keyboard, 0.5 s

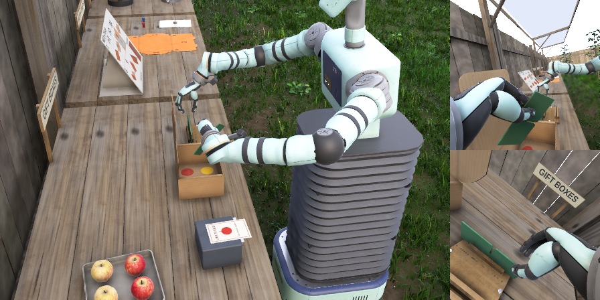R -136 915 1624, 3 98 -19, -99 0 -16, 26, tips 12 20 104, 17 59 105, 3 59 105. L -32 792 1267, 20 65 73, 66 46 -59, 0, tips 13 -31 104, 18 -43 105, 3 -42 105. Base. Camera 1008, 0 56 83, 100 -1 0

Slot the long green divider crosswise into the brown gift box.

R> f28 x10 thumb 0 7 0 index 0 -3 -1 middle 0 -3 0 L> d1 s3 k6 e3 j4
